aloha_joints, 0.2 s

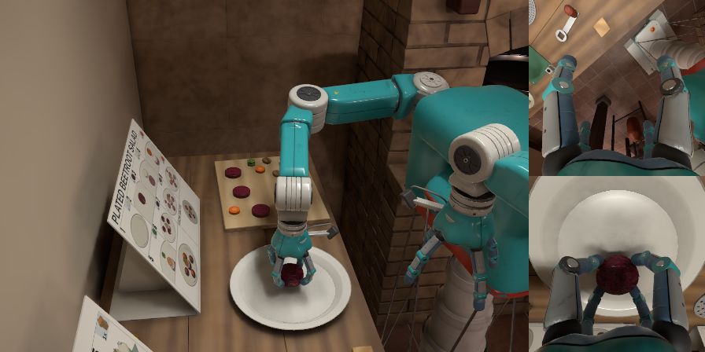R joints 92 22 -84 78 93 -80 35, 475 -8 48, 0 0 -100, 78 62 -1, 53, tips 0 -33 123, 35 0 123, 0 33 123, -33 0 123. L joints 105 87 -65 131 -55 97 -19, 299 274 277, 0 0 -100, 0 -100 0, 126, tips 0 73 123, 73 0 123, 0 -73 123, -73 0 123. Torso joints 377. Base. Camera 729 781 835, -20 -82 -54, -97 24 0
[1.825, 1.523, -1.129, 2.288, -0.959, 1.702, -0.337, 1.00, 0.000, 0.073, 0.123, 0.073, 0.000, 0.123, 0.000, -0.073, 0.123, -0.073, 0.000, 0.123, 1.614, 0.391, -1.460, 1.360, 1.630, -1.393, 0.610, 0.42, 0.000, -0.033, 0.123, 0.035, 0.000, 0.123, 0.000, 0.033, 0.123, -0.033, 0.000, 0.123, 0.377, 0.000, 0.000, 0.000]

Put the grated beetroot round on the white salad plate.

[1.825, 1.523, -1.129, 2.288, -0.960, 1.702, -0.338, 1.00, 0.000, 0.073, 0.123, 0.073, 0.000, 0.123, 0.000, -0.073, 0.123, -0.073, 0.000, 0.123, 1.601, 0.384, -1.466, 1.346, 1.621, -1.384, 0.602, 0.31, 0.000, -0.029, 0.122, 0.029, 0.000, 0.122, 0.000, 0.027, 0.122, -0.028, 0.000, 0.122, 0.377, 0.000, 0.000, 0.000]
